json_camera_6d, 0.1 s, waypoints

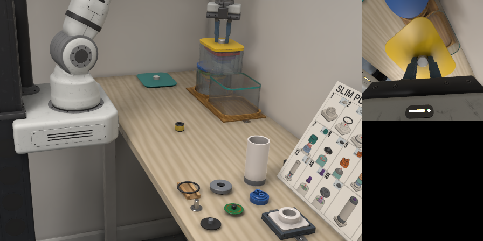R 140 -279 1755, -4 92 38, 98 11 -15, 24. Base. Camera 671, 4 -92 -38
{"arm": {"position": [0.140, -0.279, 1.755], "rotation": [0.176, -0.371, 0.912, 0.983, 0.106, -0.147], "gripper": 0.024}, "base": [0.000, 0.000, 0.000]}

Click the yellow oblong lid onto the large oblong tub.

{"arm": {"position": [0.179, -0.266, 1.758], "rotation": [0.176, -0.373, 0.911, 0.984, 0.101, -0.149], "gripper": 0.000}, "base": [0.000, 0.000, 0.000]}
